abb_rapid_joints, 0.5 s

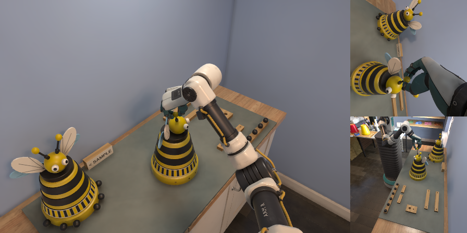R joints 43 53 95 57 -95 -43, 518 -511 352, 23 -38 -89, 77 63 -7, 14, tips 15 31 124, 24 59 125, 6 60 125, -10 42 56, -22 42 51. Torso joints 441. Base. Camera 55 41 928, 50 -59 -63, -77 -64 -1
MoveAbsJ [42.8,52.7,95.4,57.0,-94.8,-42.9], vmax, fine, tool0;
g_MoveTo 13.6;
Set_thumb [15.2,30.8,124.3];
Set_index [24.1,58.8,125.1];
Set_middle [6.4,60.1,124.8];
Set_ring [-10.4,42.3,56.1];
Set_little [-22.0,41.9,51.1];
Set_torso [441.3];
Set_base [0.0,0.0,0.0];

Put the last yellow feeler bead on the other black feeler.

g_MoveTo 24.1;
Set_thumb [15.2,25.2,124.4];
Set_index [24.3,65.1,125.4];
Set_middle [6.4,64.7,124.8];
Set_ring [-10.4,41.3,56.1];
Set_little [-21.6,41.9,51.0];
Set_base [-0.1,-0.1,0.0];
